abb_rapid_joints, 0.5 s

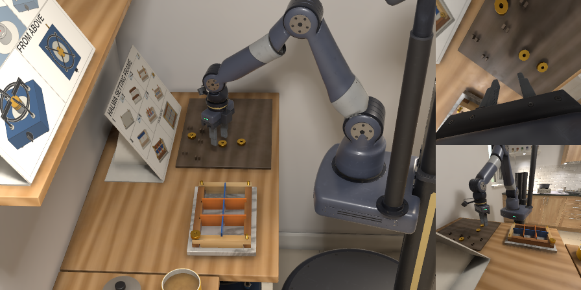R joints -4 36 90 0 53 22, 503 31 941, 0 0 -100, -31 -95 0, 42. Torso joints 521. Base. Camera -83 1519 2138, 29 -74 -61, -94 -34 -4
MoveAbsJ [-4.0,36.0,90.4,-0.2,53.3,22.0], vmax, fine, tool0;
g_MoveTo 41.9;
Set_torso [520.9];
Set_base [0.0,0.0,0.0];

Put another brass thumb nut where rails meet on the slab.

MoveAbsJ [3.4,40.8,89.0,-0.2,50.2,0.2], vmax, fine, tool0;
Set_base [0.1,-0.1,0.0];
